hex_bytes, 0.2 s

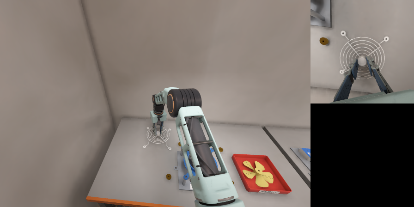R 21 704 629, 0 100 0, -96 0 -29, 30. Base. Camera 1574, 0 59 81, 100 0 0

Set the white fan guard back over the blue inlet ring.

8017FF6E4800800800D36800800800
